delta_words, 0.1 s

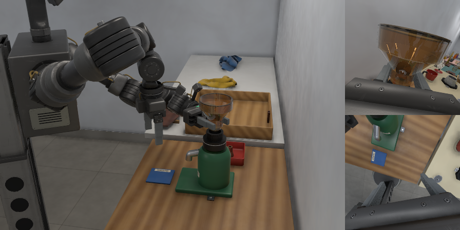R -69 509 985, -1 100 0, 34 1 -94, 94. L 137 525 1072, 59 0 -81, -81 0 -59, 50. Base. Camera 1553, -1 42 91, 100 2 0

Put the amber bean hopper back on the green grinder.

R right 0 L right 1 down 3 away 1 close 10 B500500500
